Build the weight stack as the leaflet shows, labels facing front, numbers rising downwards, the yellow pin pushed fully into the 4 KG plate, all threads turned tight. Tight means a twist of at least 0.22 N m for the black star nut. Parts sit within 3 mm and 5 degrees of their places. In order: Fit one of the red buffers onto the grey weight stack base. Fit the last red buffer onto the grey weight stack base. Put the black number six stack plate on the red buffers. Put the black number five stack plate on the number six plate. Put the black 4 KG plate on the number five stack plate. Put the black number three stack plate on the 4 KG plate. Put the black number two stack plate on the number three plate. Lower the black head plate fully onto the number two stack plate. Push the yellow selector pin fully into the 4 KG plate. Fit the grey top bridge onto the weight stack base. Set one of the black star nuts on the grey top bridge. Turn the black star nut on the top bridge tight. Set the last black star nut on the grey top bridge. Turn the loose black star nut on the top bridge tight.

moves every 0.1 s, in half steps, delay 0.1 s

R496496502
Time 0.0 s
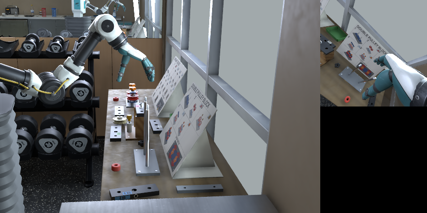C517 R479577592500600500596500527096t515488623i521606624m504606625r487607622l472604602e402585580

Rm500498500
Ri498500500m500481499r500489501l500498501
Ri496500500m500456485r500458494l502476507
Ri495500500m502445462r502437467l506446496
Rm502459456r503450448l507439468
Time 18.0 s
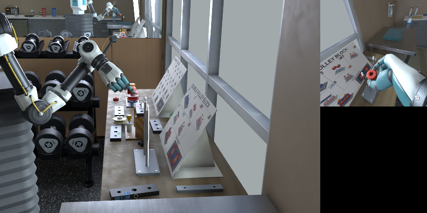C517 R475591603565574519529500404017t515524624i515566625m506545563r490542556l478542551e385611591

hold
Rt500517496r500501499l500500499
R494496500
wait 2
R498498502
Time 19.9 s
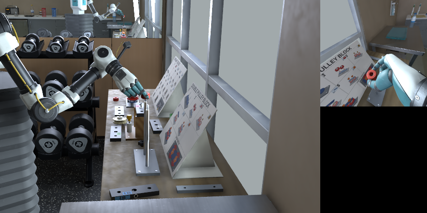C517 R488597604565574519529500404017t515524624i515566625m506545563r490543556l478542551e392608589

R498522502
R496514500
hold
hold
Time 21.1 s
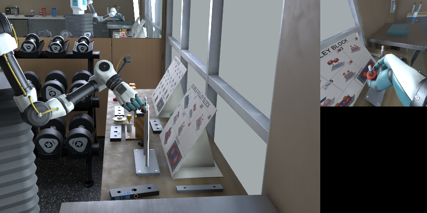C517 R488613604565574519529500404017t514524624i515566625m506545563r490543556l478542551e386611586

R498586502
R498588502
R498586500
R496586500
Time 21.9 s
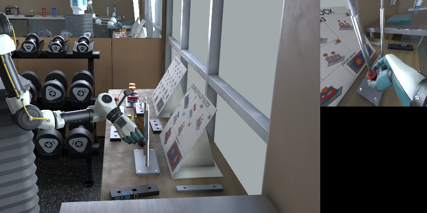C517 R488647604565574519529500404017t514524624i515566625m506545563r490543556l478542551e378614584

R498542500
R498538502t502518496
R498528502t501509498i501491498
R498514502t499500500i500499500
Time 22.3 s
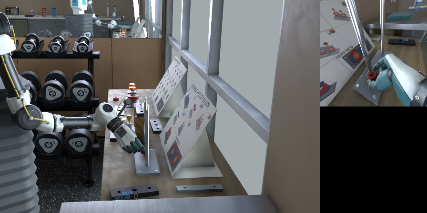C517 R488656604565574519529500404017t514524624i515566625m506545563r490543556l478542551e378614585

Rt500498500i500502500
Rt500496500i500504500
R498498500t500491500i500510500m500500502r500499502l500499501
Rm500498507r500498506l501498505
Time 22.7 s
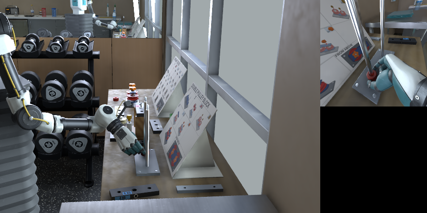C517 R488657604565574520529500404022t514521624i515570626m506545563r490543556l478542551e378614585

Rt500493500m500498507r500499504l501499504
Rt501496500m500499507r500497504l501498504
Ri501500500m500500505r500499505l501499504
Rt500502500
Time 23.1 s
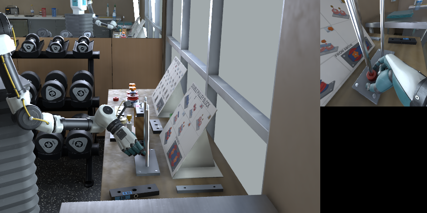C517 R488657604565574520529500404033t515513624i515578626m506543571r490540561l478539556e378614585

Rt500504500r500501503l500501503
Rr500500502l500500501
Rr500500501l500500501
hold
Rt500501500
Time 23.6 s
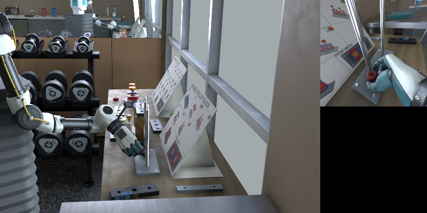C517 R488657604565574519529500404029t515516624i516577626m506543574r490540566l478539559e378614585

R496494500
R488484498
R480470496
R468454493
R460440491t500494500i500506500
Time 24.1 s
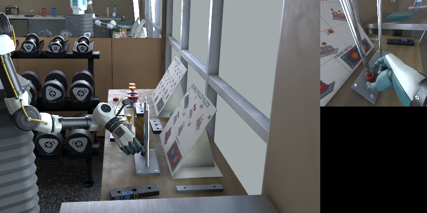C517 R486654603565574520529500404029t515517624i516577626m506543574r490540566l478539559e376614584

R450422487t500493500i500507500
R446404487
R448392489
R454386495500500498500
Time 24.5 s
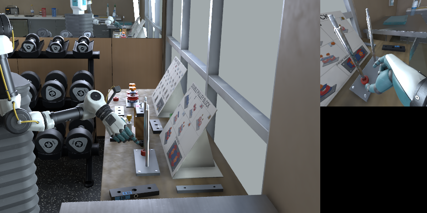C517 R477638601565574520529500404038t515510624i516584626m506543574r490540566l478539559e369616579

R466382501502500498500
R478380508502498498500
R496378516502498496500
R509378526
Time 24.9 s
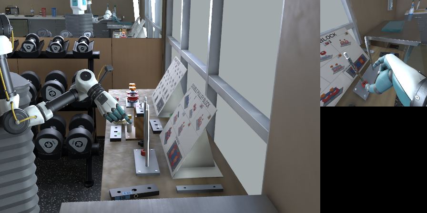C517 R471616601565573521530501405039t515510624i516584626m506543574r490540566l478539559e367616580

R525386538500498494500
R539396549498496494500
R555416561494492492500
R569438571490488492500
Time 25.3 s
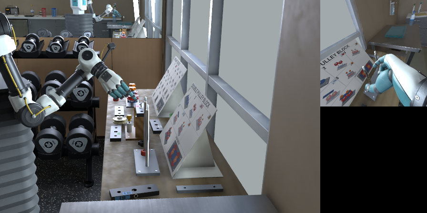C517 R476595608567570522531500405039t515510624i516584626m506543574r490540566l478539559e378613592

R577476578484482492500
R579508574480476494500
R565530559482476496500
R549532543486480498500
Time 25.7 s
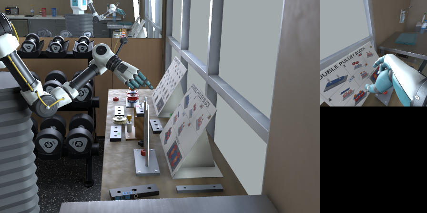C517 R491592622567570523543488410039t515510624i516584626m506543574r490540566l479539559e388608604

R526522523492488498500
hold
hold
hold
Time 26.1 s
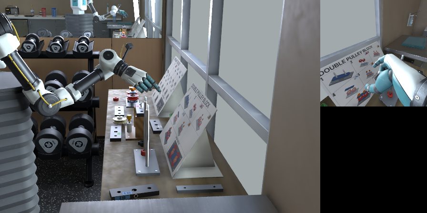C517 R496596626566571524549484414039t515510624i516584626m506543574r490540566l479539559e390607605

hold
hold
B500501501
B503504509
B508509524
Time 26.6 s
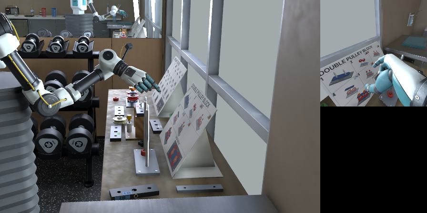C517 R496596626566571524549484414039t515510624i516584626m506543574r490540566l479539559e390607605

B514516541
B519523555
B522528565
B524530572
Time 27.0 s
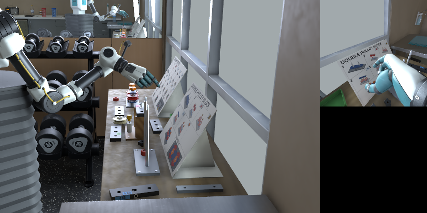C517 R494596650564571531558484420039t515510624i516584626m506543574r490540566l479539559e391607619

B524530571
B522528567
B518523557
B514517544
